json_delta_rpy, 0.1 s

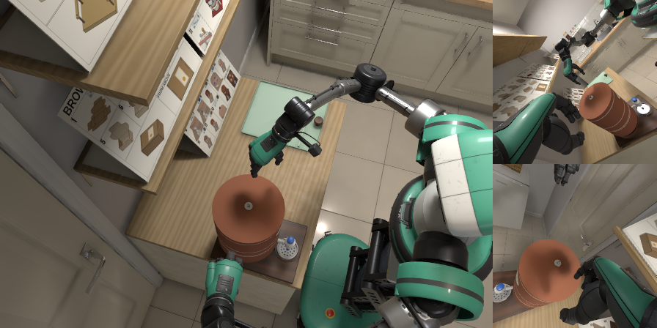R 483 -30 441, 0 0 -100, 66 75 0, 42, tips 15 5 125, 15 81 125, 6 44 74, -10 40 66, -21 39 60. L 485 297 520, 19 -25 -95, -4 97 -26, 24, tips 15 -27 124, 23 -67 125, 6 -66 125, -10 -40 66, -22 -40 59. Base. Camera 382 484 1556, 13 -42 -90, -96 -29 0

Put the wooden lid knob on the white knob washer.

{"right": {"position": {"x": -3.9, "y": -18.8, "z": -14.4}, "rotation": {"roll": 0.2, "pitch": -0.4, "yaw": 0.8}, "grip": 0.34, "thumb": {"thumb_x": -0.5, "thumb_y": 3.4, "thumb_z": 0.0}, "index": {"index_x": -0.5, "index_y": -1.8, "index_z": 0.1}}}
